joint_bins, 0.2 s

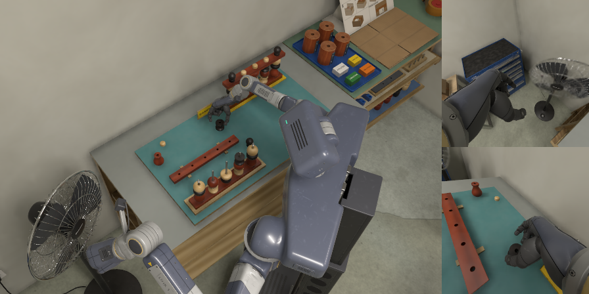R joints 74 54 -75 47 97 -61 -42, 501 -461 84, -4 40 -91, 100 10 0, 36, tips 15 12 125, 15 82 126, 6 44 74, -10 40 66, -21 40 60. L joints 80 99 -59 100 78 -85 74, 497 382 495, 29 -29 -91, -70 -71 0, 37, tips 15 -11 124, 15 -83 126, 6 -43 74, -10 -40 66, -21 -39 59. Torso joints 686. Base. Camera 31 686 1650, 21 -53 -82, -93 -38 1

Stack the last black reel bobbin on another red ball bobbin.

123 130 134 113 133 124 117 94 128 128 128 128 128 128 128 128 128 128 128 128 128 128 128 128 128 128 128 128 128 128 99 128 128 128 128 128 128 128 128 128 128 128 128 128 128 128 128 128 128 128
